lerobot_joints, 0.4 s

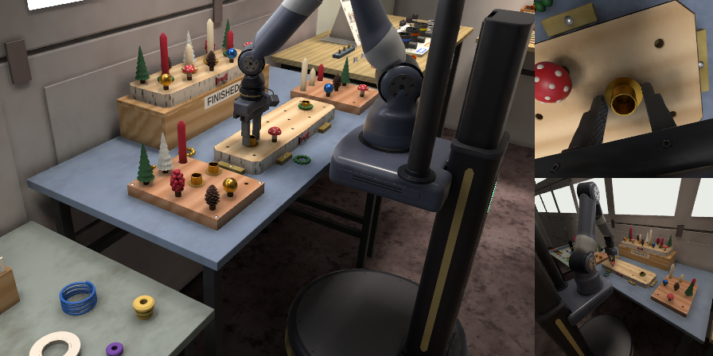R joints -24 37 105 1 38 25, 402 158 60, -1 0 -100, 1 100 0, 41. Torso joints 522. Base. Camera -281 1282 680, 42 -76 -49, -86 -50 4
{"j1.pos": -24.4, "j2.pos": 36.7, "j3.pos": 105.3, "j4.pos": 0.5, "j5.pos": 38.3, "j6.pos": 24.7, "grip.pos": 37, "t1.pos": 521.9, "forward.pos": 0.0, "left.pos": 0.0, "turn_left.pos": 0.0}

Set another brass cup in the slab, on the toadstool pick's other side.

{"j1.pos": -26.9, "j2.pos": 33.9, "j3.pos": 103.1, "j4.pos": 0.5, "j5.pos": 43.3, "j6.pos": 27.3, "grip.pos": 37, "t1.pos": 521.9, "forward.pos": 0.0, "left.pos": -0.1, "turn_left.pos": 0.0}
